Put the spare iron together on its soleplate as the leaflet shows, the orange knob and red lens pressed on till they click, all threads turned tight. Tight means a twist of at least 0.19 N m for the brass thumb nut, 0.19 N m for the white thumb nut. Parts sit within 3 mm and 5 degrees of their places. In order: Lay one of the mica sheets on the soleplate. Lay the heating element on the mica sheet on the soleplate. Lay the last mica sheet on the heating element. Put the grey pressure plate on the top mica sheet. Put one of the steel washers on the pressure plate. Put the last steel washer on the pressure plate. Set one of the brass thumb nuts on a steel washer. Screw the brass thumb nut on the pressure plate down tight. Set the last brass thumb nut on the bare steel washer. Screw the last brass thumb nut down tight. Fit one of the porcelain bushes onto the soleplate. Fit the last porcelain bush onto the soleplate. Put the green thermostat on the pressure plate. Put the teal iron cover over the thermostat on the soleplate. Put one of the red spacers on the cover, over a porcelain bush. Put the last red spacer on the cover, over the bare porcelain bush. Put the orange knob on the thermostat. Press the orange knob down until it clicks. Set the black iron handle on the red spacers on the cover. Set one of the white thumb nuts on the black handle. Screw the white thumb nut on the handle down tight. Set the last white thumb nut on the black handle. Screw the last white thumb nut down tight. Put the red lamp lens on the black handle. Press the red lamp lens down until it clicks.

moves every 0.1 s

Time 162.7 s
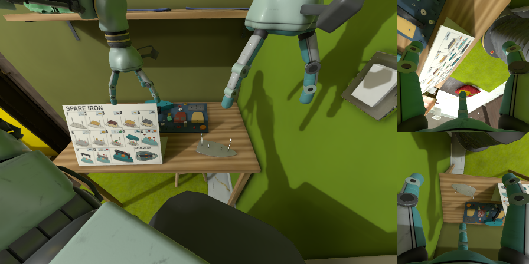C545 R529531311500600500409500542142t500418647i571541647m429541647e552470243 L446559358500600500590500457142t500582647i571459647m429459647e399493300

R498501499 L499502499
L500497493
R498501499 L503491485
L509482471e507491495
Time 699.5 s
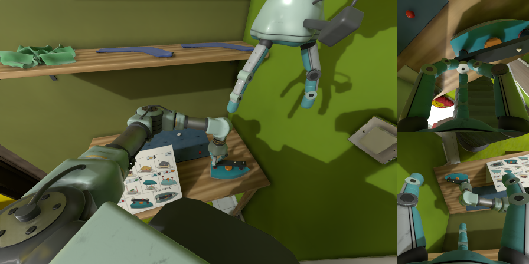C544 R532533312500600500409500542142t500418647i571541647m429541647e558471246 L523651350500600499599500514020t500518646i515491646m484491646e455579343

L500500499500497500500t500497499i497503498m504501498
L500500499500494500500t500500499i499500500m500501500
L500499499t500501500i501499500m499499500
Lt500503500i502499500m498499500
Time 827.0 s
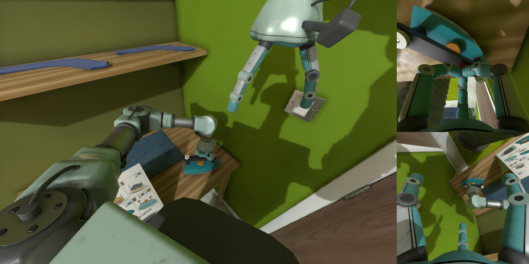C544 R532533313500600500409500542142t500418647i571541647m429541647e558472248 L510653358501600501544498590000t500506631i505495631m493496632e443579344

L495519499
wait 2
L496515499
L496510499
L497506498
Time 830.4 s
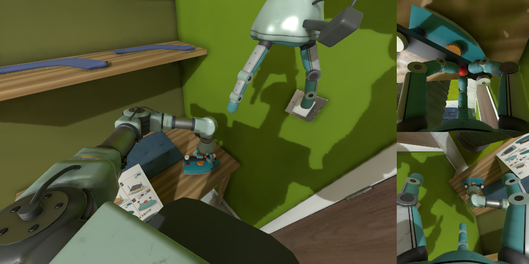C544 R532533312500600500409500542142t500418647i571541647m429541647e558471246 L510655357500600500544500590022t500519632i517490633m484491633e443580342

Lt500494500i496503500
Li496503500m505502500
Lt500501500i496503500m505502500
Li495502500m504502500
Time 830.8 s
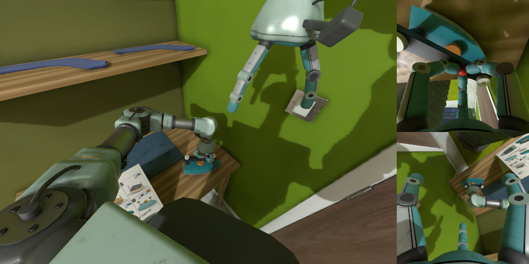C544 R532533312500600500409500542142t500418647i571541647m429541647e558471246 L510655357500600500544500590013t500516633i512493633m489493633e443580342

Lt500498498i498501498m501501498
Lt500497499
hold
hold
Li498501499
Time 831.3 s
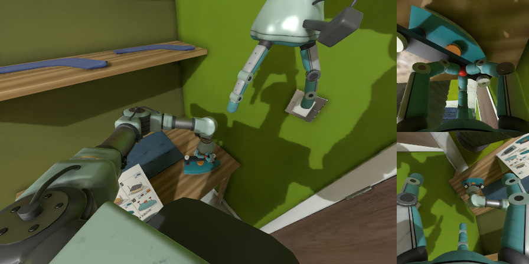C544 R532533312500600500409500542142t500418647i571541647m429541647e558471246 L510655357500600500544500590012t500515632i512493632m489493632e443580342

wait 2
L500499498
L500498499
L500497499
L500496499
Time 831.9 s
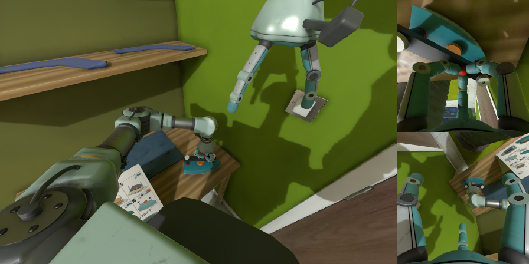C544 R532533312500600500409500542142t500418647i571541647m429541647e558471246 L510655357500600500544500590012t500515633i512493632m489493632e443579342

hold
Lm502500500
Lt500498499m501501500
Lm501501500
Li499500500
hold
Lt500499500
Lt500501500i501500500m499500500
Lt500503500i502499500m498499500
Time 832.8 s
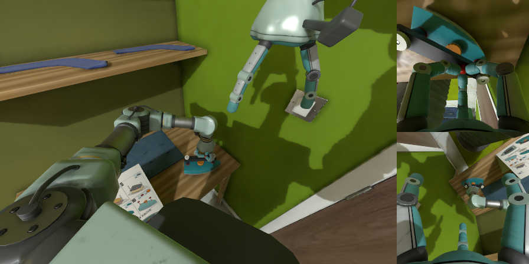C544 R532533312500600500409500542142t500418647i571541647m429541647e558471246 L510654357500600500544500590010t500515632i511493632m490494631e443579342

Lt500504500i504498500m496498500
Lt500504500i504498500m495497500
Li504498500
Li503498501m497498501
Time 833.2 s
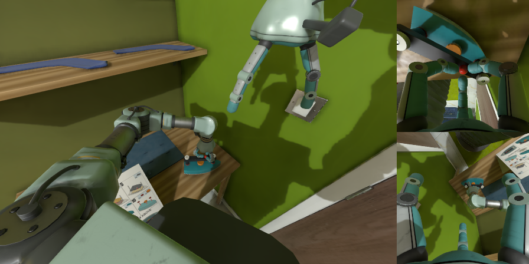C544 R532533312500600500409500542142t500418647i571541647m429541647e558471246 L510654357500600500544500590020t500519632i516491632m485491631e443579342

L501499498
L501492498
L501484498
L500478499
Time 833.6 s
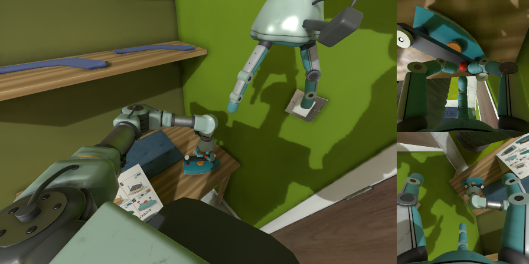C544 R532533312500600500409500542142t500418647i571541647m429541647e558471246 L510651357500600500544500590022t500519632i517490633m484490632e443578343

L500478499
L500485499
hold
hold
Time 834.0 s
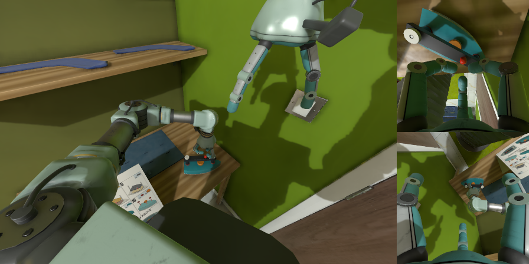C544 R532533312500600500409500542142t500418647i571541647m429541647e558471246 L510646357500600500544500590022t500519632i517490633m484490632e442574344

hold
L501490498t500504500i503498500m496498500
L502480494t500512501i511494500m489494500
L509474480t500515505i515491507m484491507
L516476463t500514507i513493507
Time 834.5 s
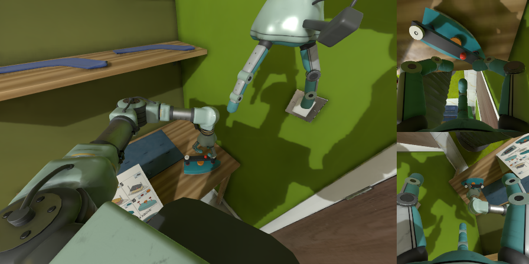C544 R532533312500600500409500542142t500418647i571541647m429541647e558471246 L510640355500600500544500590043t500530634i526485634m475485634e442570344

L524478448
L527480442
L527482442
L524485448
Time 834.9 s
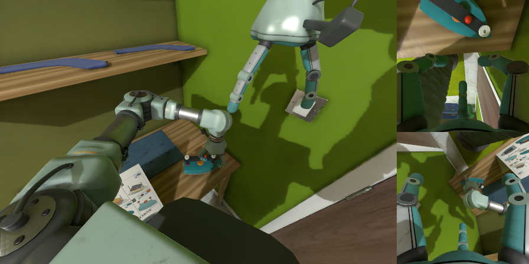C544 R532533312500600500409500542142t500418647i571541647m429541647e558471246 L519633337500600501544499590059t500538640i533481640m467481639e450565346

R500501498 L518489459
L512492471
L507496483
L503498492
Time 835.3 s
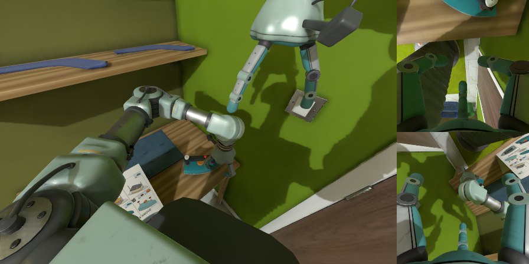C544 R532533312500600500409500542142t500418647i571541647m429541647e558471246 L524630326500600500544499590060t500538639i533481640m467481639e458561346

hold
hold
hold
hold
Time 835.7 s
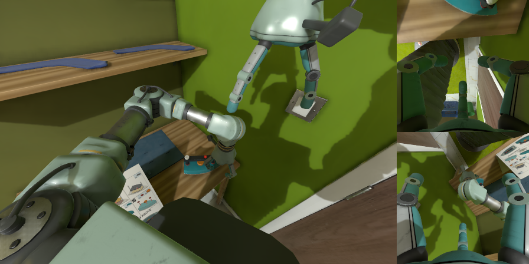C544 R532533312500600500409500542142t500418647i571541647m429541647e558471246 L524629325500600500544500590060t500538639i533481640m467481639e458561346

hold
hold
hold
hold
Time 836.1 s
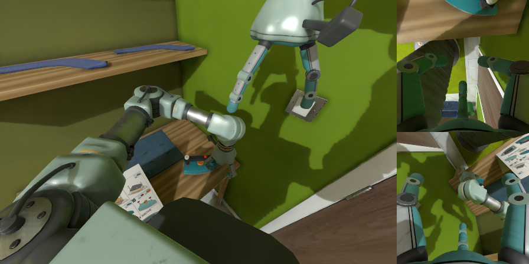C544 R532533312500600500409500542142t500418647i571541647m429541647e558471246 L524629325500600500544500590060t500538639i533481640m467481639e458561346

hold
hold
hold
hold
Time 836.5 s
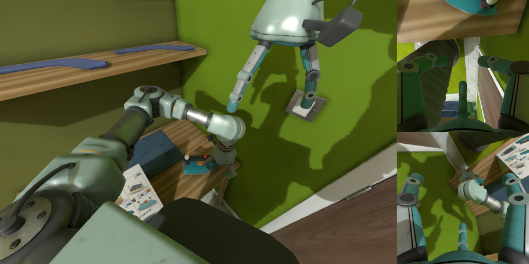C544 R532533312500600500409500542142t500418647i571541647m429541647e558471246 L524629325500600500544500590060t500538639i533481640m467481639e458561346

done
